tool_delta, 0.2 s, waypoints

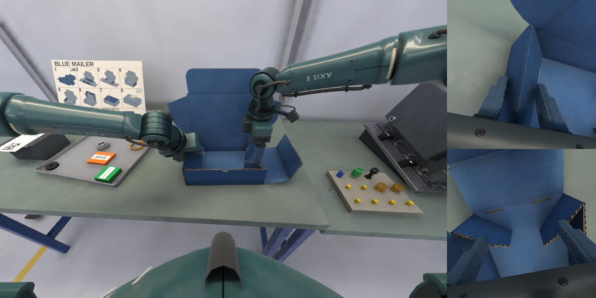R 101 324 368, 1 100 0, 1 0 -100, 94. L -107 358 383, 19 84 51, 98 -22 0, 38. Base. Head 0 41. Camera 407, 0 66 75, 100 0 0

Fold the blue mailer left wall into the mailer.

R501501514499500500501 L495498516511506507490 E500500
